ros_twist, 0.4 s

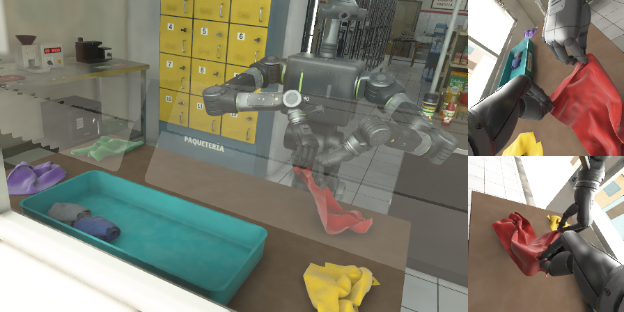R 361 81 972, 2 2 -100, 64 77 3, 0, tips 14 39 125, 22 50 125, 2 49 125, -13 47 121, -28 48 109. L 467 169 972, 0 -2 -100, -27 96 -2, 0, tips 14 -40 124, 21 -46 124, 4 -50 125, -12 -47 122, -28 -50 110. Base. Camera 1541 368 1463, -84 -40 -38, -46 88 9

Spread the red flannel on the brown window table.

right_twist: {linear: {x: 0.004, y: -0.055, z: 0.117}, angular: {x: 0.00, y: -0.01, z: 0.29}}
right_gripper: {position: 0.000}
right_thumb: {thumb_x: 0.000, thumb_y: 0.000, thumb_z: 0.000}
right_index: {index_x: 0.000, index_y: 0.000, index_z: 0.000}
right_middle: {middle_x: 0.000, middle_y: 0.000, middle_z: 0.000}
right_ring: {ring_x: 0.000, ring_y: 0.000, ring_z: 0.000}
right_little: {little_x: 0.000, little_y: 0.000, little_z: 0.000}
left_twist: {linear: {x: -0.037, y: -0.009, z: 0.110}, angular: {x: 0.00, y: 0.00, z: 0.41}}
left_gripper: {position: 0.000}
left_thumb: {thumb_x: 0.000, thumb_y: 0.000, thumb_z: 0.000}
left_index: {index_x: 0.000, index_y: 0.000, index_z: 0.000}
left_middle: {middle_x: 0.000, middle_y: 0.000, middle_z: 0.000}
left_ring: {ring_x: 0.000, ring_y: 0.000, ring_z: 0.000}
left_little: {little_x: 0.000, little_y: 0.000, little_z: 0.000}
cmd_vel: {linear: {x: 0.000, y: 0.000}, angular: {z: 0.000}}
